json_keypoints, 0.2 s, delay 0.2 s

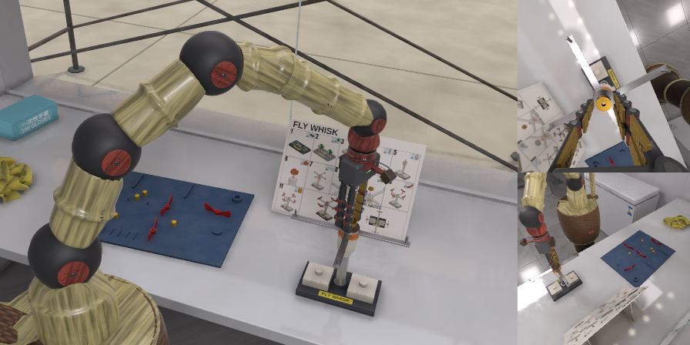R 546 -428 250, 1 0 -100, -92 39 -1, 42. Base. Camera -560 -587 1094, 78 29 -55, 37 -93 4
{"arm": {"points": [544.1, -427.7, 370.0, 573.8, -439.5, 250.4, 517.2, -415.5, 249.7]}, "base": [0.0, 0.0, 0.000]}

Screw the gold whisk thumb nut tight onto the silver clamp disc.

{"arm": {"points": [544.4, -428.3, 370.3, 566.9, -427.2, 250.5, 524.3, -428.2, 250.1]}, "base": [0.0, -0.1, 0.000]}
